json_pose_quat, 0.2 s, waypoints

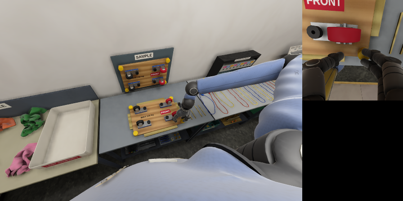R 465 -350 60, 1 -1 -100, 5 -100 1, 45, tips 0 -35 176, 15 33 178, -15 33 178. Camera 129 -24 856, 60 -13 -79, -22 -98 0
{"arm": {"position": [0.465, -0.350, 0.060], "rotation": [0.003, 1.000, 0.024, 0.002], "gripper": 0.045, "thumb": [0.000, -0.035, 0.176], "index": [0.015, 0.033, 0.178], "middle": [-0.015, 0.033, 0.178]}}

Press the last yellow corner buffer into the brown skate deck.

{"arm": {"position": [0.464, -0.350, 0.043], "rotation": [0.001, 1.000, 0.024, 0.003], "gripper": 0.046, "index": [0.015, 0.034, 0.178], "middle": [-0.015, 0.034, 0.178]}}
